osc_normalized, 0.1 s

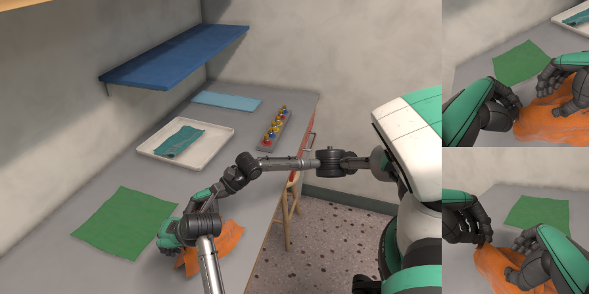R 594 23 92, -4 62 -79, 100 3 -2, 32, tips 15 25 123, 21 71 125, 4 74 125, -12 75 122, -28 77 109. L 598 91 114, -1 -29 -96, -100 7 -1, 0, tips 14 -52 119, 22 -59 125, 4 -56 125, -12 -52 122, -28 -54 109. Base. Camera 277 526 760, 35 -75 -56, -92 -40 -5

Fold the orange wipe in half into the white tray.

[0.000, 0.010, -0.011, 0.000, 0.000, 0.000, 0.20, 0.000, 0.000, 0.000, 0.000, 0.000, 0.000, 0.000, 0.000, 0.000, 0.000, 0.000, 0.000, 0.000, 0.000, 0.000, 0.000, 0.000, 0.000, 0.000, 0.000, 0.000, 1.00, 0.000, 0.000, 0.000, 0.000, 0.000, 0.000, 0.000, 0.000, 0.000, 0.000, 0.000, 0.000, 0.000, 0.000, 0.000, 0.000, 0.000, 0.000]
